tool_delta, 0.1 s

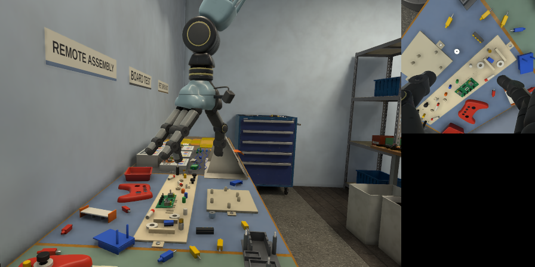R -1 120 656, 0 100 0, -75 0 -66, 110, tips 0 -70 176, 30 123 159, 0 64 178, -30 123 159. Camera 1103, 0 11 99, 100 -3 0

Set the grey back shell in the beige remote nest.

R529528515500500546491t500501501i500501499m500491501r500501499
